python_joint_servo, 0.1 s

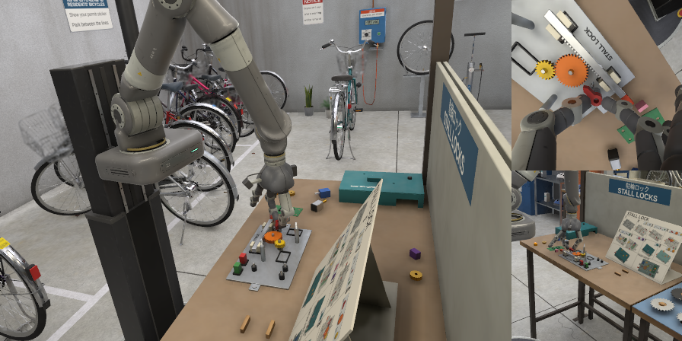R joints 14 37 30 130 -52 28 -97, 439 92 52, -2 0 -100, -80 60 2, 15, tips 0 -21 176, 30 116 164, 0 17 178, -30 116 165. Torso joints 851. Base. Camera 874 -759 599, -47 80 -38, 88 47 -10
arm.servo_j([0.250, 0.641, 0.526, 2.275, -0.909, 0.497, -1.692])
arm.gripper.move(0.015)
arm.move_thumb(0.000, -0.021, 0.176)
arm.move_index(0.030, 0.116, 0.164)
arm.move_middle(0.000, 0.017, 0.178)
arm.move_ring(-0.030, 0.116, 0.165)
torso.move(0.851)
base.move(0.000, 0.000, 0.000)

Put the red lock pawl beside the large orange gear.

arm.servo_j([0.239, 0.650, 0.513, 2.273, -0.917, 0.485, -1.679])
arm.gripper.move(0.000)
arm.move_thumb(0.000, -0.019, 0.175)
arm.move_middle(0.000, 0.014, 0.177)
arm.move_ring(-0.030, 0.119, 0.162)
